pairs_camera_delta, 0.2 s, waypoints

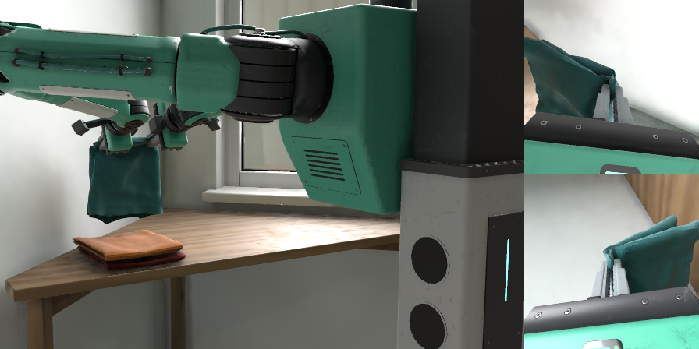R -262 -83 1546, -55 32 77, 22 95 -24, 6. L -360 -73 1475, -45 32 83, -23 -95 23, 7. Base. Camera 347, 1 -99 -12

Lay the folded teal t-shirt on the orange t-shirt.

R: position x=-3 y=+13 z=-10 rotation rx=+0.9 ry=+0.0 rz=+0.4 grip=-2 | L: position x=-3 y=+12 z=-9 rotation rx=+1.0 ry=+0.0 rz=+0.4 grip=-2 | base forward=+0 left=+0 turn_left=+0.0
